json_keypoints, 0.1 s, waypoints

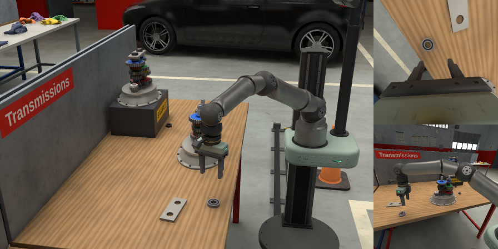R 596 -401 110, 0 1 -100, -39 -92 -1, 61. Camera 1920 -252 863, -91 -16 -39, -17 99 -2
{"arm": {"points": [596.5, -401.9, 230.0, 612.0, -363.8, 110.2, 580.6, -438.4, 109.8]}}

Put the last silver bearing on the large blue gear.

{"arm": {"points": [616.6, -394.5, 212.1, 630.8, -357.1, 92.1, 603.2, -432.1, 92.1]}}
